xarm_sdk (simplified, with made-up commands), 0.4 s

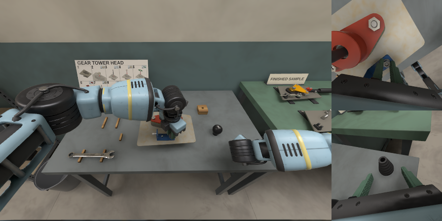R 460 -396 813, 39 -68 -62, -87 -50 1, 78. L 496 -25 862, 1 -1 -100, -79 -61 0, 18. Base. Head 0 46. Camera 184 0 1337, 70 0 -72, 0 -100 0
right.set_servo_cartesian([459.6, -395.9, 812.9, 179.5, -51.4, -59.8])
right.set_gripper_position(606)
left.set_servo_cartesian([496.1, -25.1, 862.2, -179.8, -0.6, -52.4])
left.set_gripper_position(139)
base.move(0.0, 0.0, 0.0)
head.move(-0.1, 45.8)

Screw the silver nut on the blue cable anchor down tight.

left.set_servo_cartesian([496.8, -24.3, 862.1, -179.7, -0.2, -99.0])
left.set_gripper_position(104)
base.move(-0.1, 0.1, 0.0)
